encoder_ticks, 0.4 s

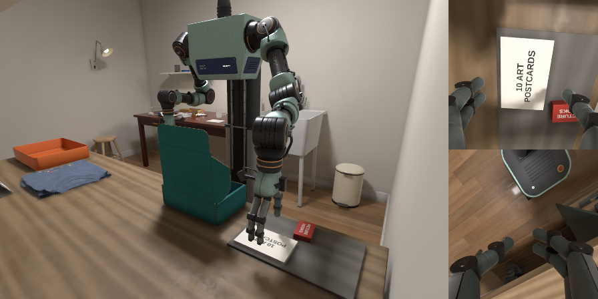R joints -40 7 138 5 -99 -55, 207 -249 900, 0 0 -100, 50 86 0, 26, tips 0 -22 145, 12 21 147, -12 21 147. L joints 28 28 56 24 -88 -13, 533 480 873, 0 0 -100, -100 -3 0, 107, tips 0 63 145, 12 -61 147, -12 -61 147. Torso joints 832. Base. Camera 1013 715 1230, -76 -58 -29, -60 80 -2
1598,2123,3623,2106,926,1424,26,0,-22,145,12,21,147,-12,21,147,2372,2364,2690,2324,1046,1897,107,0,63,145,12,-61,147,-12,-61,147,832,0,0,2048

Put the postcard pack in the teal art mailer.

1598,2123,3623,2106,925,1425,26,0,-23,146,12,21,147,-12,21,147,2377,2362,2683,2321,1048,1895,106,0,63,145,12,-61,147,-12,-61,147,832,0,0,2048
